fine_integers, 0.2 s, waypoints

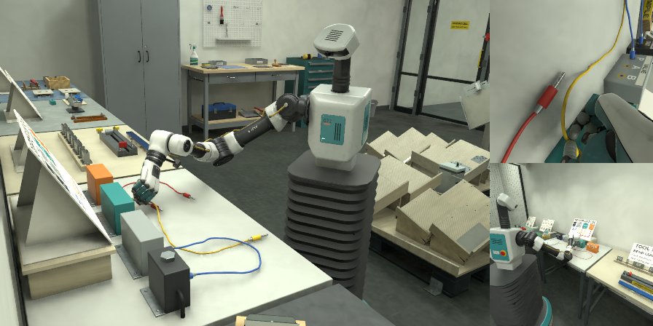R 563 -533 37, 45 -57 -69, 55 78 -30, 0, tips 18 36 106, 19 54 107, 7 43 69, -10 40 61, -21 40 55. Base. Camera 1589 324 612, -87 -39 -32, -42 91 3
56267,-53271,3709,5841,23544,-6451,0,1779,3576,10583,1887,5412,10718,669,4325,6927,-961,4010,6120,-2069,3972,5534,0,0,0

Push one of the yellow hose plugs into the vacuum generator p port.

56516,-53462,3717,5838,23546,-6456,55,1899,4501,10055,2103,4328,10138,669,4325,6627,-961,4010,5820,-2069,3972,5334,18,-12,5
